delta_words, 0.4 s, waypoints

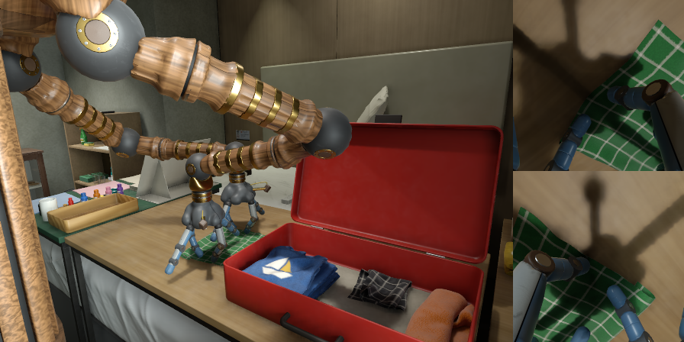R -175 483 939, 0 100 0, -81 0 59, 40, tips 0 -29 179, 146 0 157, 0 30 178, -146 0 158. L -80 483 1140, 0 100 0, 81 0 -59, 39, tips 0 30 179, 144 0 159, 0 -29 179, -144 0 160. Base. Camera 502, -1 23 97, 100 4 0

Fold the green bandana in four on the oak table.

R down 2 tipaway 0 close 9t500505500i500500500m500496500r499500500 L down 2 tipaway 0 close 10t500495500i503500498m500504500r498500498 B500500500
